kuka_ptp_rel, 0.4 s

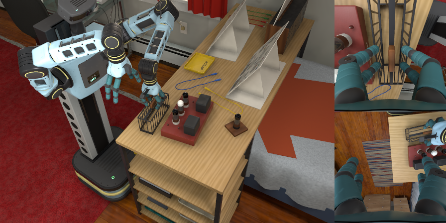R joints 156 21 -128 75 -33 102 129, 459 -137 1197, 0 0 -100, 0 100 0, 112, tips 19 -66 131, 19 66 131, -19 66 131, -19 -66 131. L joints 125 26 -117 114 -65 70 -93, 409 65 916, 0 0 -100, -98 -19 0, 39, tips 19 27 131, 19 -28 131, -19 -28 131, -19 28 131. Torso joints 610. Base. Camera 1131 -704 1969, -44 53 -73, 81 59 -6

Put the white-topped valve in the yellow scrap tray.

L: PTP_REL {A1 2.16, A2 3.29, A3 2.39, A4 -4.63, A5 3.44, A6 6.47, A7 -6.49}
L: GRIP(38.4)
